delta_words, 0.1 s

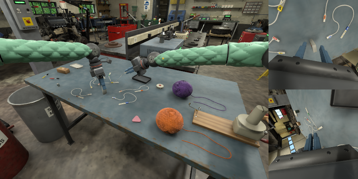R -47 348 747, -79 52 33, 48 86 -20, 5. L -191 389 621, 18 97 -13, 45 -20 -87, 46. Camera 445, 0 55 83, 100 0 0

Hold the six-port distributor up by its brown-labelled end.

R right 0 tipaway 0 close 5 L right 1 near 2 tipaway 3 ccw 15 tipleft 8
